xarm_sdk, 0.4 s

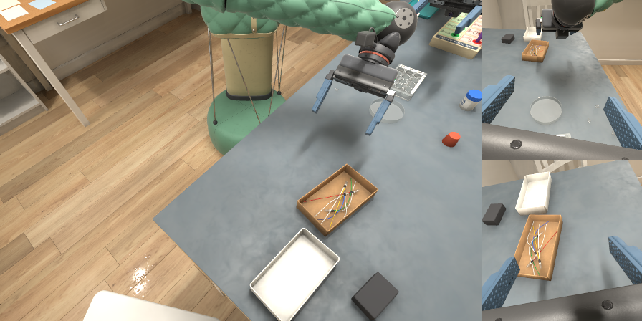R 806 263 142, 68 -44 -59, -54 -84 0, 110. L 533 513 201, 66 -69 -30, -75 -65 -14, 110. Camera 1230 96 571, -58 -8 -81, -6 100 -6
right.set_servo_cartesian([805.8, 263.3, 142.3, 179.8, -54.0, -32.8])
right.set_gripper_position(850)
left.set_servo_cartesian([533.1, 513.0, 200.9, -155.1, -70.8, -72.8])
left.set_gripper_position(850)

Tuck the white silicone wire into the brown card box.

finish()
